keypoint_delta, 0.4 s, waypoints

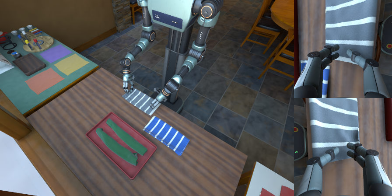R -145 919 797, 11 82 -56, -56 -42 -71, 19, tips 0 -18 145, 12 17 146, -12 17 146. L 50 918 651, -51 86 -9, 56 41 72, 18, tips 0 18 146, 12 -17 147, -12 -17 147. Base. Camera 1724, 0 78 62, 100 0 0

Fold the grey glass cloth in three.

R511503513505503506497497496t500493502i500501500m500500500 L509502512504502504498498496t500505501i500500500m500500500 B500500500
